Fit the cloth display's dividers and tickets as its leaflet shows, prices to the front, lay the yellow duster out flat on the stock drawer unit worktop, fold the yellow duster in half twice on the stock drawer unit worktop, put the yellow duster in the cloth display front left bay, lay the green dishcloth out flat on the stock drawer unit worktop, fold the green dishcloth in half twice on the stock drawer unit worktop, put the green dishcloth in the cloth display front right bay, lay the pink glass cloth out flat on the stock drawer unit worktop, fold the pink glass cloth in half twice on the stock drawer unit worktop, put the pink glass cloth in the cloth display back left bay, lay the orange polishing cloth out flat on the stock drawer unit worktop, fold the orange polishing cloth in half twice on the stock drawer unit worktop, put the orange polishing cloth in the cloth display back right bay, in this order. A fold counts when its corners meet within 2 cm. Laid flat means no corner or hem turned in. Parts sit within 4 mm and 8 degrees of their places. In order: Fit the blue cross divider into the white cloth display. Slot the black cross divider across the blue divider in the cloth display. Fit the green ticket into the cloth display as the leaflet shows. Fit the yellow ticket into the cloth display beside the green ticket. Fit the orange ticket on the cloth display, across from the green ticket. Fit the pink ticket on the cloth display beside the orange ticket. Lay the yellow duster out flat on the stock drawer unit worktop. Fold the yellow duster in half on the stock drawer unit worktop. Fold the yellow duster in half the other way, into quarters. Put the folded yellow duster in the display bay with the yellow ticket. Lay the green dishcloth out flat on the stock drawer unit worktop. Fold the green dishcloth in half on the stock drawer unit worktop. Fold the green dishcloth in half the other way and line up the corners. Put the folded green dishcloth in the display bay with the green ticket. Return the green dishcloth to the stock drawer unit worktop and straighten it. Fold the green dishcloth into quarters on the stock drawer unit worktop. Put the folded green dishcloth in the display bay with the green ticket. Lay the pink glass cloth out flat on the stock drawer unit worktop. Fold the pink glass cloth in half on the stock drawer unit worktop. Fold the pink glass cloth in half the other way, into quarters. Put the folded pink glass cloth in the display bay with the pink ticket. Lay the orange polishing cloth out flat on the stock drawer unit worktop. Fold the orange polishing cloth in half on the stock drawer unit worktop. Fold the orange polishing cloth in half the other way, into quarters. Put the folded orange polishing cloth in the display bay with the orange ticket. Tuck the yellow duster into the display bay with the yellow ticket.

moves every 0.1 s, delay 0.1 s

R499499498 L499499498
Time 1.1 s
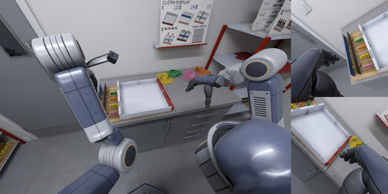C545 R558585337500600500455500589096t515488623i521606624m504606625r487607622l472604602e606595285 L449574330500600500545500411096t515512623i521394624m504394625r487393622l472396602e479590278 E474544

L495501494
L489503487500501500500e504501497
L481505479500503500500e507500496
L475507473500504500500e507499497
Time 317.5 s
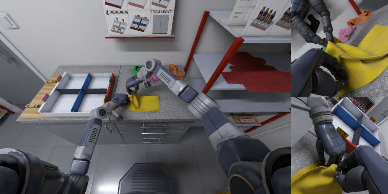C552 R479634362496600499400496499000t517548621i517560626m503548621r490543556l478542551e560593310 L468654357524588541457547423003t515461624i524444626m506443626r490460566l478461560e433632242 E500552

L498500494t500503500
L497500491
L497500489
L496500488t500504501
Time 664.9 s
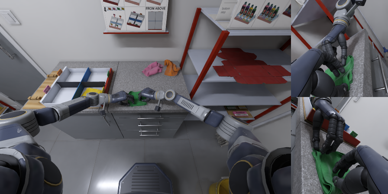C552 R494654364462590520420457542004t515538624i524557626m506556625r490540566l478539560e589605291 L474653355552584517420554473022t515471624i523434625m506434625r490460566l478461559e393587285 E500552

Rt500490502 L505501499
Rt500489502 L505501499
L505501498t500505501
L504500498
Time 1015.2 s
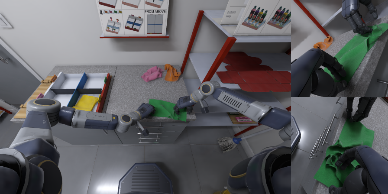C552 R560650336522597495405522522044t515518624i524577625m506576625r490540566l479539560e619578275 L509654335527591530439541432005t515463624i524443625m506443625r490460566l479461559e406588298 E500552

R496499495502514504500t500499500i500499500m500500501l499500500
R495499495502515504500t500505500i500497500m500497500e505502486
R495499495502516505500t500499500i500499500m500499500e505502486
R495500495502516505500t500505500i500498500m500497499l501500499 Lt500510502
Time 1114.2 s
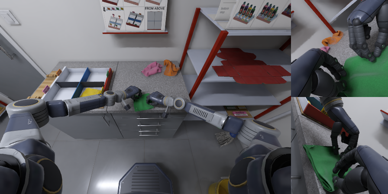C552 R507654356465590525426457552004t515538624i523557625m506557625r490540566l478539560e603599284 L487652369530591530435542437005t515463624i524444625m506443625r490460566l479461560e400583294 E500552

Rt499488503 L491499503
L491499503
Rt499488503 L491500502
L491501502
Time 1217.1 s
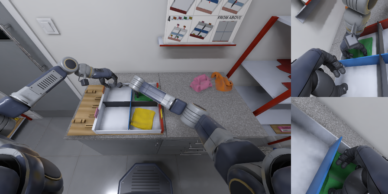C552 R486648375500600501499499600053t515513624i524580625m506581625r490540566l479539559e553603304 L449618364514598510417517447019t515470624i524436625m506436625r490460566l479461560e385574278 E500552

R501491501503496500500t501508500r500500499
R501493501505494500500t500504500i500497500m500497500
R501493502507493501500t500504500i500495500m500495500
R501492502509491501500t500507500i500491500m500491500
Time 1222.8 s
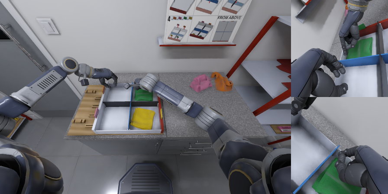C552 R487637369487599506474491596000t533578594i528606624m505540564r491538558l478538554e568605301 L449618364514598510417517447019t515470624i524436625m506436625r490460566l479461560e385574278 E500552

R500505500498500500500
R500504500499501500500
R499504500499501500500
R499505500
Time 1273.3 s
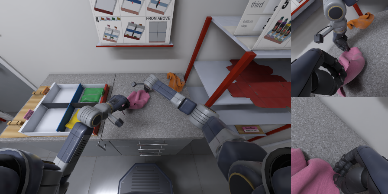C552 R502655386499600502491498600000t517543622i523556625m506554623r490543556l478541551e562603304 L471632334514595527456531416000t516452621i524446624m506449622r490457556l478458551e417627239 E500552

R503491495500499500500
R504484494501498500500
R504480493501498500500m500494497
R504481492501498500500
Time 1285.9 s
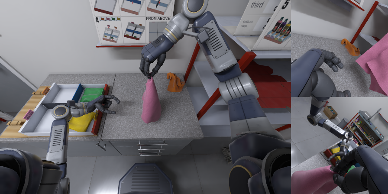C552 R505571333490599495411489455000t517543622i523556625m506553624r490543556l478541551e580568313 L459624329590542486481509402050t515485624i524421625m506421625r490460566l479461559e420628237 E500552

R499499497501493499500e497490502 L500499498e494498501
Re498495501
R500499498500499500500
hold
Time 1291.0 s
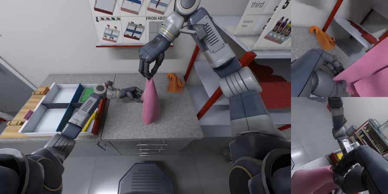C552 R504571332492600495416490447000t517543622i523556625m506553624r490543556l478541551e579565314 L496626342579535450446500416012t516465623i524437625m506438625r490460565l479461559e413617274 E500552

Lt500499500i499500500m500501499
Lt500503502i500500501m500501501r500500501
Lt500499500i500501500m500501500
Lt501492498i500504499m500504499r500500498l500500498
Lt500499500i500501500m500500501r500500501l500501500
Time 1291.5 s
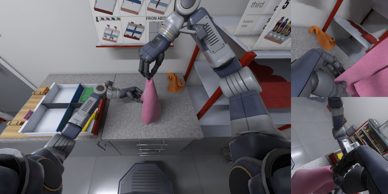C552 R504571332492600495416490447000t517543622i523556625m506553624r490543556l478541551e579565314 L496626342579535450446500416011t515465624i523439625m506440625r490460566l479461560e413617274 E500552

Lt500494498i500503499m500503499r500500499l500500499
Lt499504502i501501501m500500501r500500501l500500501
Lt500498500i500501500m500502499
Lt501492498i499503499m500504499r500500497l500499498
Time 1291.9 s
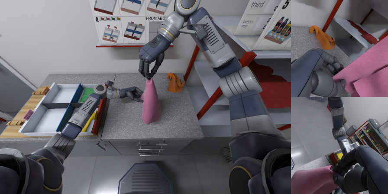C552 R504571332492600495416490447000t517543622i523556625m506553624r490543556l478541551e579565314 L496626342579535450446500416006t515463624i524441625m506442625r490460566l479461559e413617274 E500552

Lt500497500i500504500m500504500r500500501l500500501
Lt499499501m500503501r500500501
Lm500503501
Lt500498500i500504500m500504500
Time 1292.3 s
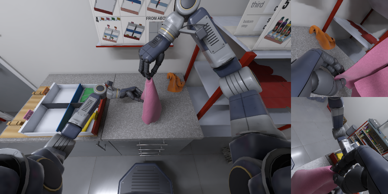C552 R504571332492600495416490447000t517543622i523556625m506553624r490543556l478541551e579565314 L496626342579535450446500416000t515459624i524445625m506446625r490460566l478461560e413617274 E500552

Lt500496500i500505500m500505500
Lt500495500i500505500m500506500
Lt500494500i500506499m500507499
Lt500494498i499503499m500504498l500500499
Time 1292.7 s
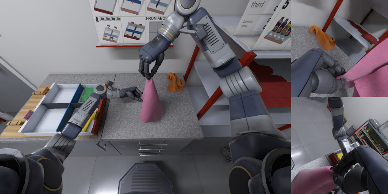C552 R504571332492600495416490447000t517543622i523556625m506553624r490543556l478541551e579565314 L496626342579535450446500416000t516461626i525448626m507448628r490460566l478461560e413617274 E500552

Lt500485495i497508497m499509495r500500498l501500498
Lt501477491i496511496m498513493r500500497l501500497
Lt502475490i496512495m498514492r500500497
Lr500500497l501500497
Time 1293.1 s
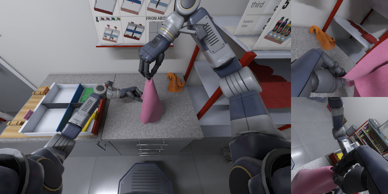C552 R504571332492600495416490447000t517543622i523556625m506553624r490543556l478541551e579565314 L496626342579535450446500416000t515460626i524449626m506449627r490460563l479461557e413617274 E500552

Lm499513493r500500497
Lr500500497l500500498
L500499499r500500497l500500498
L498498500l500500498
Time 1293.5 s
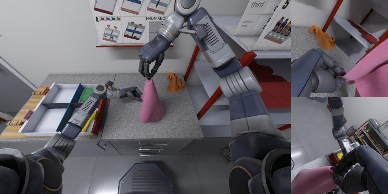C552 R504571332492600495416490447000t517543622i523556625m506553624r490543556l478541551e579565314 L495626342579535449446500416000t515459625i523448626m505451626r490460560l479461555e413617274 E500552

L496496501r500499497l500499498
L495496503l500499498
L494496504
L494495503r499499499l500499499
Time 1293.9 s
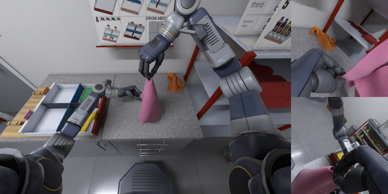C552 R504571332492600495416490447000t517543622i523556625m506553624r490543556l478541551e579565314 L493625344579535450446500416000t515459625i523448626m505451626r490459557l479460552e412616275 E500552

L494495502
L495496502r500499499l500499499e496495505
L497497501r500499499l500499499
Lr500498499
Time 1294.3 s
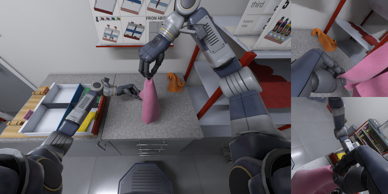C552 R504571332492600495416490447000t517543622i523556625m506553624r490543556l478541551e579565314 L491623345579535450446500416000t515459625i523448626m505451626r490458556l478459551e411615276 E500552

hold
hold
hold
hold
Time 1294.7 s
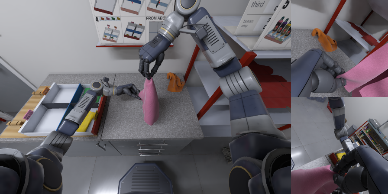C552 R504571332492600495416490447000t517543622i523556625m506553624r490543556l478541551e579565314 L491623345579535450446500416000t515459625i523448626m505451626r490457556l478458551e411615276 E500552

hold
hold
L500499499
hold
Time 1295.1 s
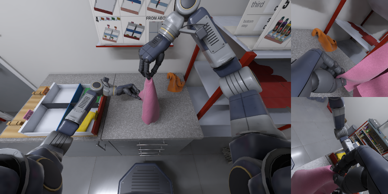C552 R504571332492600495416490447000t517543622i523556625m506553624r490543556l478541551e579565314 L491623345579534449446500416000t515459625i523448626m505451626r490457556l478458551e411615276 E500552

hold
hold
hold
hold
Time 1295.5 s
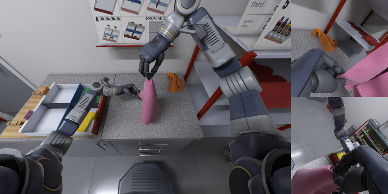C552 R504571332492600495416490447000t517543622i523556625m506553624r490543556l478541551e579565314 L491623345579534449446500416000t515459625i523448626m505451626r490457556l478458551e411615276 E500552

hold
hold
hold
hold
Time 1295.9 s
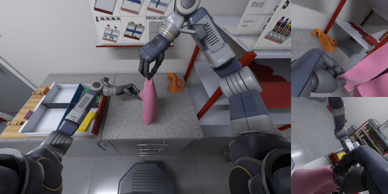C552 R504571332492600495416490447000t517543622i523556625m506553624r490543556l478541551e579565314 L491623345579535449446500416000t515459625i523448626m505451626r490457556l478458551e411615276 E500552

hold
hold
hold
hold
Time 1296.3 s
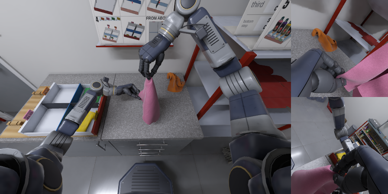C552 R504571332492600495416490447000t517543622i523556625m506553624r490543556l478541551e579565314 L491623345579535450446500416000t515459625i523448626m505451626r490457556l478458551e411615276 E500552

hold
hold
hold
hold
hold
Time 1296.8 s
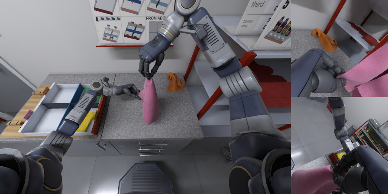C552 R504571332492600495416490447000t517543622i523556625m506553624r490543556l478541551e579565314 L491623345579535449446500416000t515459625i523448626m505451626r490457556l478458551e411615276 E500552

hold
hold
hold
hold
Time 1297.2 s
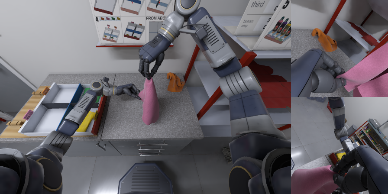C552 R504571332492600495416490447000t517543622i523556625m506553624r490543556l478541551e579565314 L491623345579535449446500416000t515459625i523448626m505451626r490457556l478458551e411615276 E500552

hold
hold
hold
hold
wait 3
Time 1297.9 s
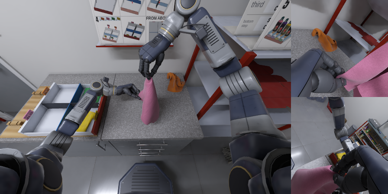C552 R504571332492600495416490447000t517543622i523556625m506553624r490543556l478541551e579565314 L491623345579535449446500416000t515459625i523448626m505451626r490457556l478458551e411615276 E500552

hold
hold
hold
hold
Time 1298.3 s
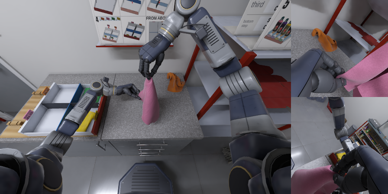C552 R504571332492600495416490447000t517543622i523556625m506553624r490543556l478541551e579565314 L491623345579535449446500416000t515459625i523448626m505451626r490457556l478458551e411615276 E500552

hold
hold
hold
hold
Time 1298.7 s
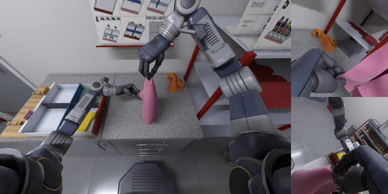C552 R504571332492600495416490447000t517543622i523556625m506553624r490543556l478541551e579565314 L491623345579535449446500416000t515459625i523448626m505451626r490457556l478458551e411615276 E500552

hold
R499499497 L499496502502502502500
R497499494500501499500 L497492505504504504500
R496498492501501499500 L495488507506505506500
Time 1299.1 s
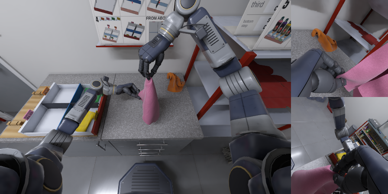C552 R504570331492600495416491447000t517543622i523556625m506553624r490543556l478541551e579565314 L490622347576538448444501417000t515459625i523448626m505451626r490457556l478458551e410612279 E500552

R495498491501501499500 L494485509507506507500
R494498490501502499500 L494484510508507508500
R494498489501502499500 L494484510508508508500
R495498489501502499500e501497500 L494484510508508508500
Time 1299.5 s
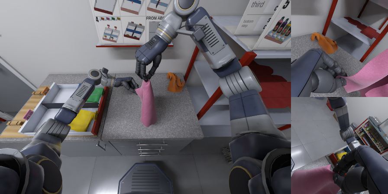C552 R501570327494600497414493449000t517543622i523556625m506553624r490543556l478541551e579564314 L487616351566552446435503424000t515459625i523448626m505451626r490457556l478458551e409603288 E500552

R495498490500502499500e501496500 L494484510509507507500
R495498490500502499500 L494484509509507507500
R495497489501502499500 L494484508508507508500
R493499489501502499500 L494485508508507508500e502474517
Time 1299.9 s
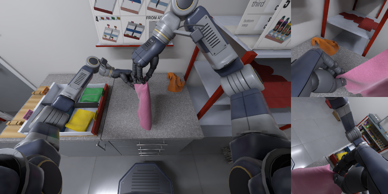C552 R499569324496600497413495451000t517543622i523556625m506553624r490543556l478541551e579563314 L484610355555565447428504431000t515459625i523448626m505451626r490457556l478458551e409596294 E500552

R491501490501503499500 L494486507509507507500e503476515
R488503490501504499500 L493487506510508506500e503480512
R486504491500504499500 L493487504510508505500
R485505491500504499500 L492488503510508504500
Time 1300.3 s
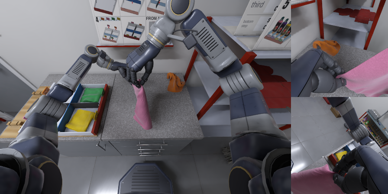C552 R495570320497600499410497456000t517543622i523556625m506553624r490543556l478541551e578562314 L480605359541577451420505441000t515459625i523448626m505451626r490457556l478458551e409587300 E500552

R485505491501505498500 L492488504510508504500
R485505491501505498500 L492488504509508505500
R485505490501504499500 L492487504510507505500
R486505490501505499500 L492488504510507505500
